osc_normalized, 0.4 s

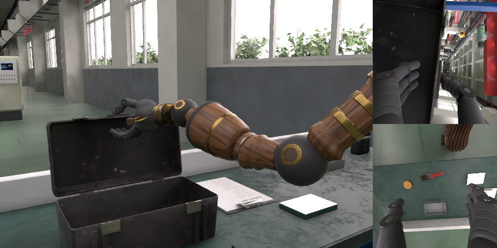R 435 -370 500, 0 0 -100, 0 100 0, 126, tips 0 -75 145, 23 74 147, 0 74 147, -23 74 147. L 787 584 328, 87 49 -11, 10 5 99, 35, tips 0 12 145, 23 -38 146, 0 -41 146, -23 -42 146. Camera -181 930 469, 85 -51 -16, -52 -86 -1

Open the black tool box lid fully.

[0.000, 0.000, 0.000, 0.000, 0.000, 0.000, -1.00, 0.000, 0.000, 0.000, 0.000, 0.000, 0.000, 0.000, 0.000, 0.000, 0.000, 0.000, 0.000, 0.000, 0.000, 0.000, 0.000, 0.000, 0.000, 0.80, 0.000, -0.016, 0.001, 0.000, 0.012, 0.005, 0.000, 0.009, 0.000, 0.000, 0.009, 0.000]
